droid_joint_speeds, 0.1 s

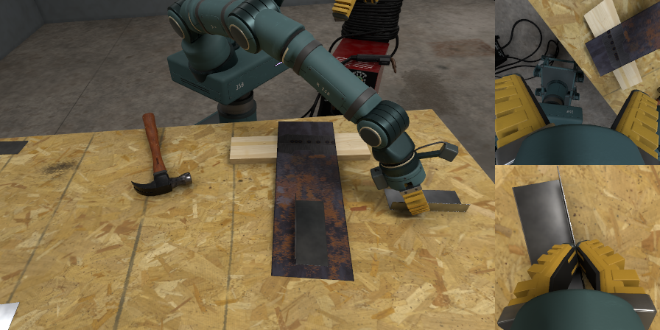R joints 11 68 2 46 -8 35 -46, 822 -262 24, 50 15 -85, 53 -83 17, 0. L joints -37 43 -1 68 -16 82 40, 544 -102 308, 0 0 -100, 0 -100 0, 87. Torso joints 95. Camera 894 -806 550, -53 52 -67, 73 68 -6

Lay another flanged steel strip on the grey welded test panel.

[-0.05, -0.22, -0.01, 0.15, 0.00, 0.07, 0.04, 1.00, 0.00, -0.01, 0.00, 0.02, 0.00, -0.01, 0.01, 0.00, 0.000]
